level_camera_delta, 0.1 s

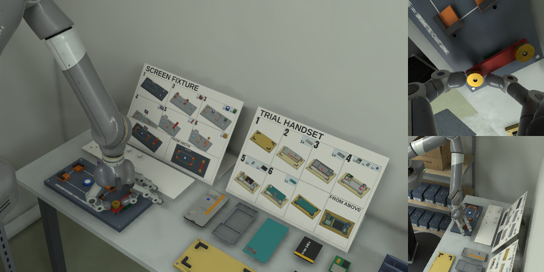R -189 916 908, 0 100 0, 93 0 36, 29, tips 0 -27 158, 30 124 157, 0 25 160, -30 125 157. Base. Camera 964, 5 58 82, 100 -8 0

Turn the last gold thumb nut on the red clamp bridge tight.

R500500500500501500497t500503500i500500501m500498500r500500500 B500500500
